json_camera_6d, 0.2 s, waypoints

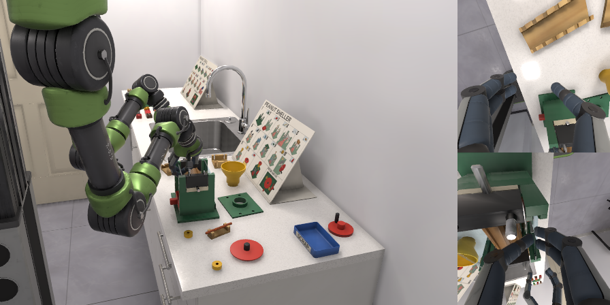R -161 61 1279, -30 68 67, -93 -5 -36, 0, tips 0 -7 144, 12 7 146, -12 7 146. L -235 -28 1469, -3 92 39, 100 3 -1, 56, tips 0 37 146, 12 -36 147, -12 -36 147. Base. Camera 709, 3 -92 -39
{"right": {"position": [-0.161, 0.061, 1.279], "rotation": [0.214, 0.732, -0.647, -0.930, -0.049, -0.364], "gripper": 0.000, "thumb": [0.000, -0.007, 0.144], "index": [0.012, 0.007, 0.146], "middle": [-0.012, 0.007, 0.146]}, "left": {"position": [-0.235, -0.028, 1.469], "rotation": [0.021, -0.390, 0.920, 0.999, 0.031, -0.010], "gripper": 0.056, "thumb": [0.000, 0.037, 0.146], "index": [0.012, -0.036, 0.147], "middle": [-0.012, -0.036, 0.147]}, "base": [0.000, 0.000, 0.000]}

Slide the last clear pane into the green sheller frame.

{"right": {"position": [-0.161, 0.063, 1.279], "rotation": [0.215, 0.730, -0.649, -0.930, -0.050, -0.364], "gripper": 0.000, "thumb": [0.000, -0.008, 0.144], "index": [0.012, 0.009, 0.146], "middle": [-0.012, 0.009, 0.146]}, "left": {"position": [-0.235, -0.028, 1.469], "rotation": [0.021, -0.390, 0.920, 0.999, 0.031, -0.010], "gripper": 0.063, "thumb": [0.000, 0.040, 0.146], "index": [0.012, -0.040, 0.147], "middle": [-0.012, -0.040, 0.147]}, "base": [0.000, 0.000, 0.000]}
